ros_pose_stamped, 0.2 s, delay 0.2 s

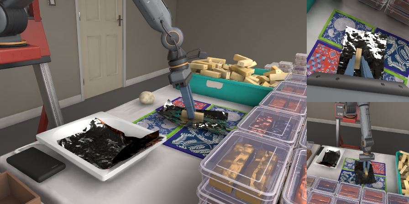R 707 280 22, 32 9 -94, 27 -96 0, 19. Camera 1018 -476 352, -50 79 -34, 84 55 4
pose: {position: {x: 0.7069, y: 0.2795, z: 0.0219}, orientation: {x: -0.976, y: -0.135, z: -0.169, w: 0.022}}
gripper: {position: 0.0194}

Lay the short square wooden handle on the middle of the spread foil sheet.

pose: {position: {x: 0.7073, y: 0.2799, z: 0.0217}, orientation: {x: -0.976, y: -0.136, z: -0.168, w: 0.022}}
gripper: {position: 0.0364}
